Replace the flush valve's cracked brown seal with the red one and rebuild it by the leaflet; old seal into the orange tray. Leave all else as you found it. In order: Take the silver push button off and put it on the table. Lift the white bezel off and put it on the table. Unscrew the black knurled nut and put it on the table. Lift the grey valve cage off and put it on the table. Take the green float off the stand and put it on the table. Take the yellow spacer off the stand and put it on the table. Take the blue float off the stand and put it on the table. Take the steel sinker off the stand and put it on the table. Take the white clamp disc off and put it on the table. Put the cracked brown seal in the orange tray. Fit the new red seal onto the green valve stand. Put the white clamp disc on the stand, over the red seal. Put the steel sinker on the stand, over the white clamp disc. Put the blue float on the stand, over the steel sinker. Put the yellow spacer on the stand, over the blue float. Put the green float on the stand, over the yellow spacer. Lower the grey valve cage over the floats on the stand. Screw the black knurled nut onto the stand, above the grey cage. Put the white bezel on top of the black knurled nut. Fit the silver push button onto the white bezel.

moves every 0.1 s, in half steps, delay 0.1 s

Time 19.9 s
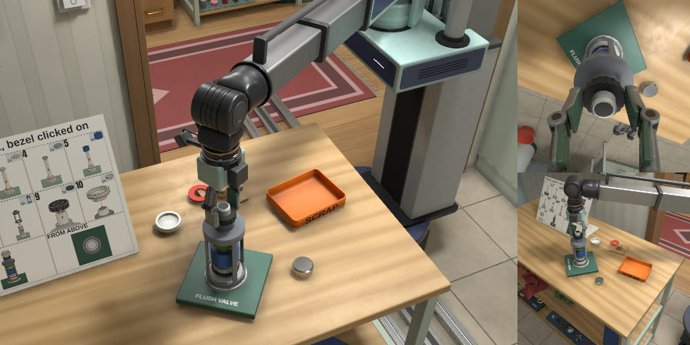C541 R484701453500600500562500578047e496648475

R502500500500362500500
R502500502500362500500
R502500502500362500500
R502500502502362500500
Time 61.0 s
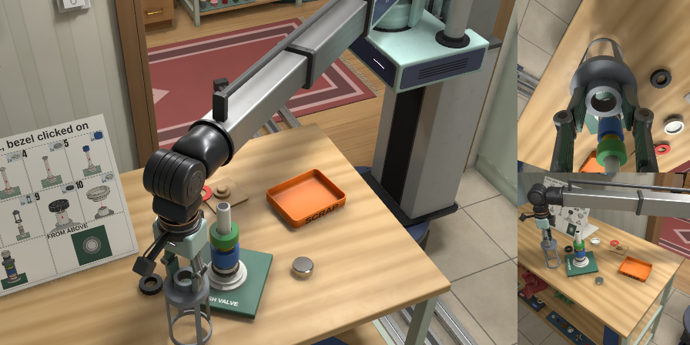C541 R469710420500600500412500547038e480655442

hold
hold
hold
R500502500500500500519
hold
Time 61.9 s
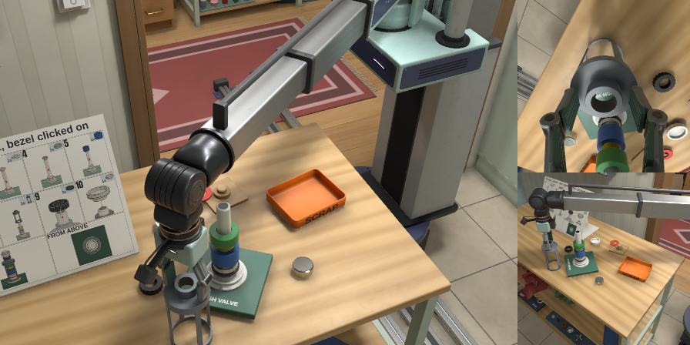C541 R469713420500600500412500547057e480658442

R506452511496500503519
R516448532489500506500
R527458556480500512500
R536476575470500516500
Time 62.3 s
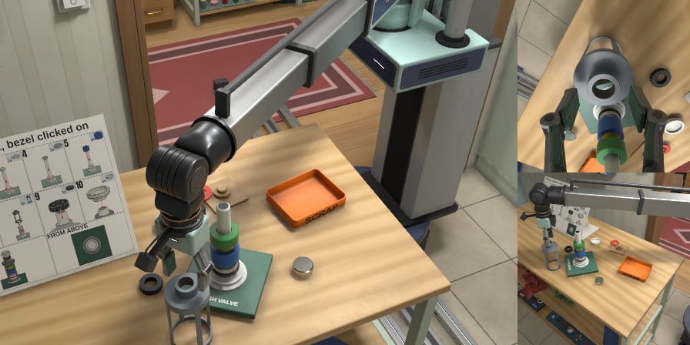C541 R470707422499600498412500547058e482652445

R543492588465500519500
R546498591461500522500
R546500593459500522500
R546500593459500522500
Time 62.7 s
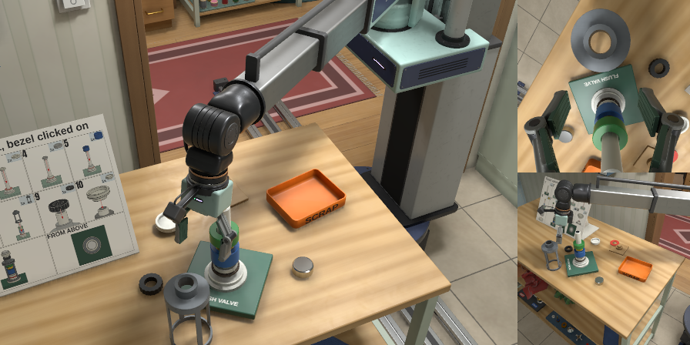C541 R476704436489597479412500547076e495651470

R546500593461500522500
R546502593461500522500
R544504591461500522500
R543506588463500519500
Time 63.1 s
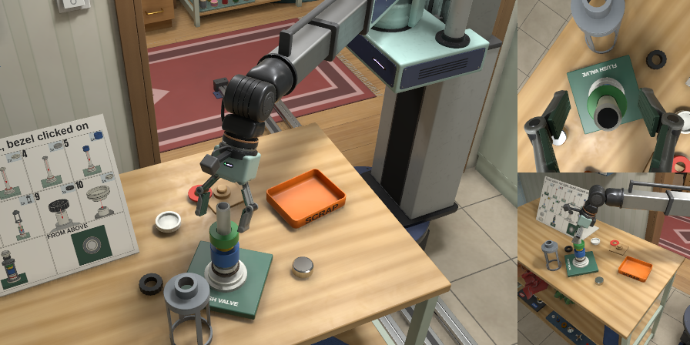C541 R484704452477587456412500547076e509657498

R536510575466500516500
R529514556474502513500
R513522526480502512500
R497534494485500509500
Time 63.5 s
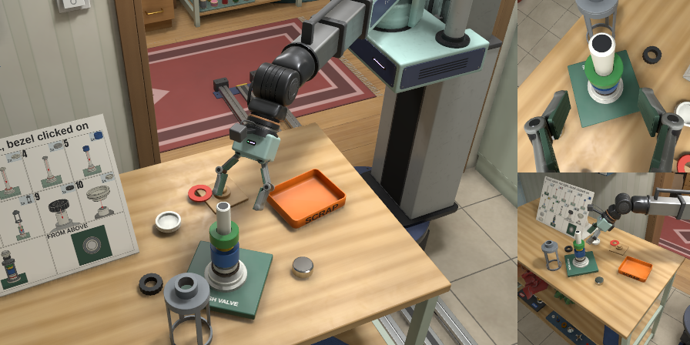C541 R491705465468573440412500547076e521665521

R481538463489500506500
R469536443
R463528436
R467522443
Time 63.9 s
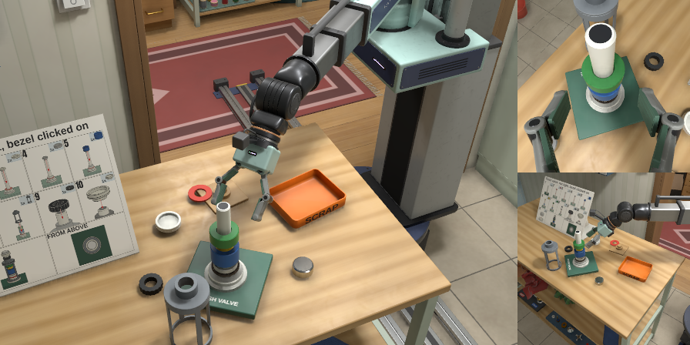C541 R489711463465568435412500548076e521673520

R476516458
hold
hold
hold
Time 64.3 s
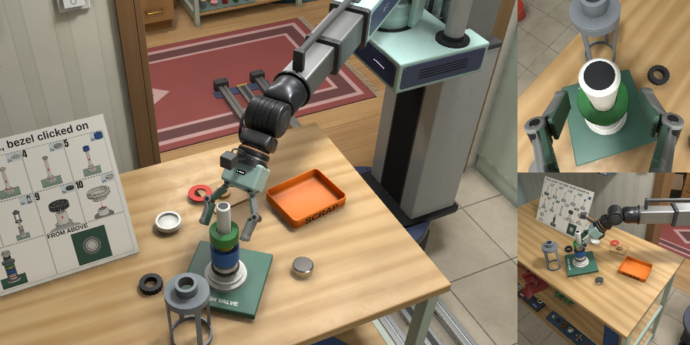C541 R484714453465567435412500548076e516676512

R500500500
hold
R500500500500500500470
hold
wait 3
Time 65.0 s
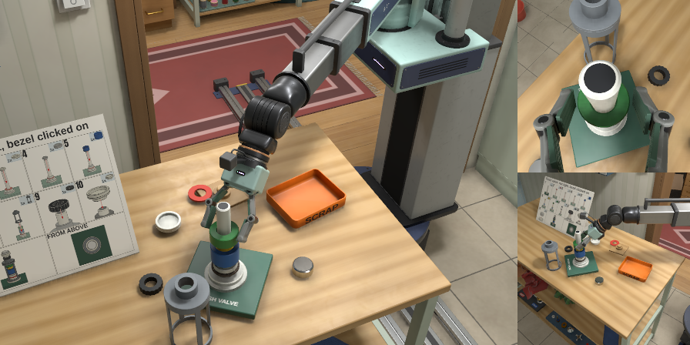C541 R484714453465567435412500548054e516676512

hold
R500498500
R500482500500500500492
R500462500
R500434500
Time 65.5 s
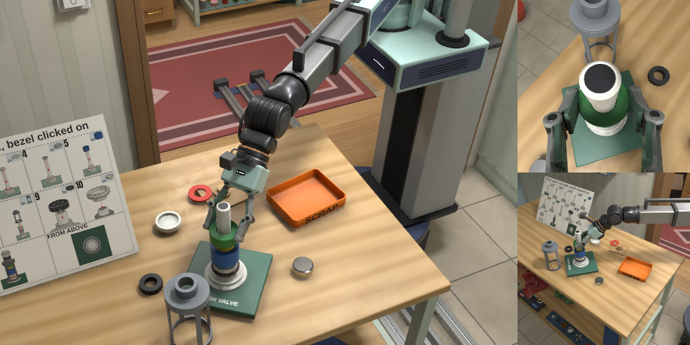C541 R484714453465567435412500548053e516675512

R500414500
R500398500
R504394501
R528402509498496500500
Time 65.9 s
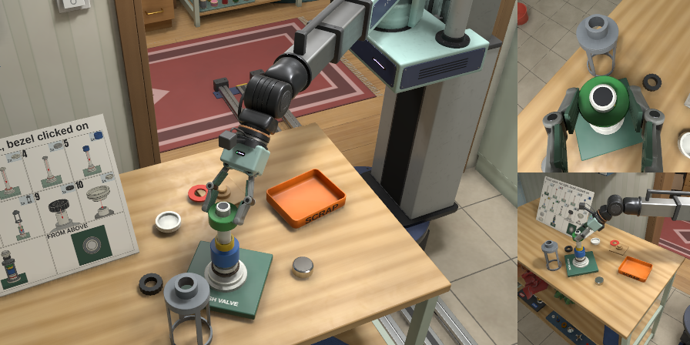C541 R484700453465567435412500548053e516664512

R556420518498492502500
R593454527498490502500
R614490531500488500500
R623526526500488500500
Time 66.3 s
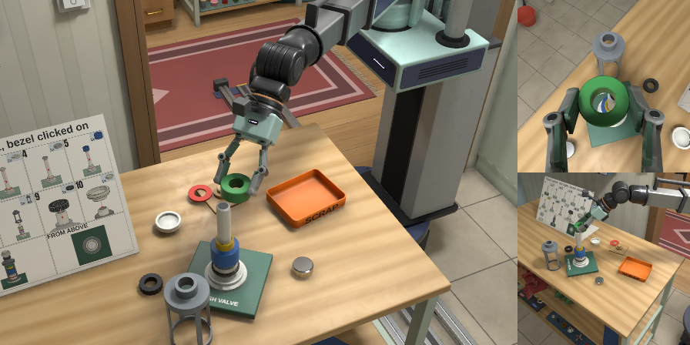C541 R492686456467567433411500545053e522652516

R620554520500488500500
R612578511500486500500
R605592505500486500500
R596602500500486498500
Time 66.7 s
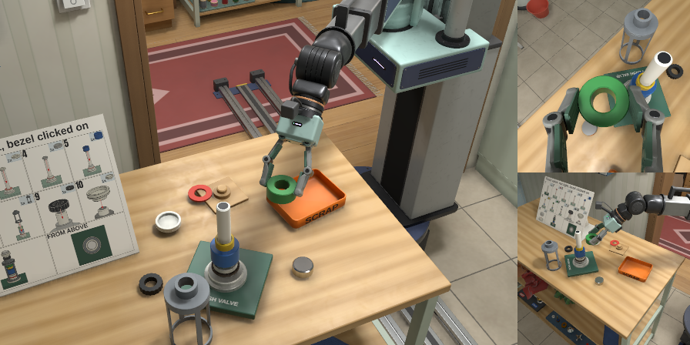C541 R513693460471567431408500538053e539658522

R589608497500488498500
R585612496502488498500
R582612495502488500500
R584614492502486500500
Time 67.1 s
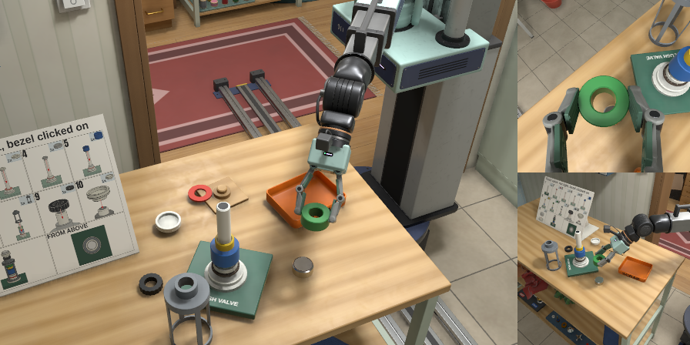C541 R529712460477567429405500531053e550674524

R580614493500486500500
R570614495500488500500
R557612497500492500500
R536596499
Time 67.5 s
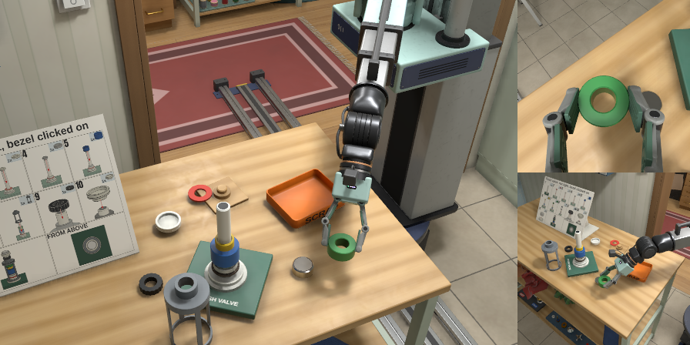C541 R543731458482567428403500524053e559690524

R516576499
R506546499
R502524500
hold
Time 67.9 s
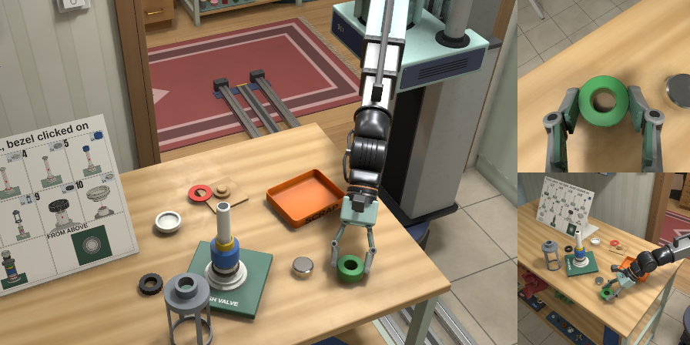C541 R547746458483567427402500522053e562702523

hold
R500502500500498500520
hold
hold
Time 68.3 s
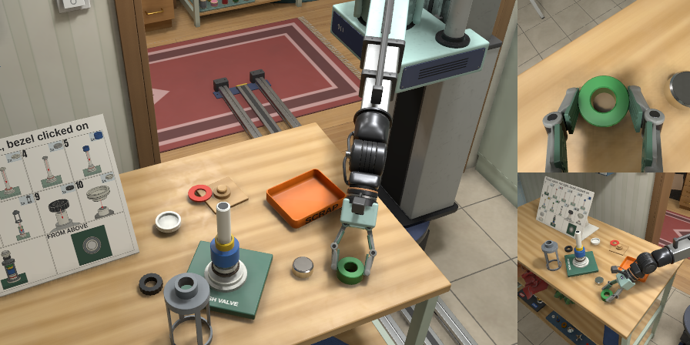C541 R547747458484567427402500522053e562703523

hold
hold
hold
R500496500
R498480500
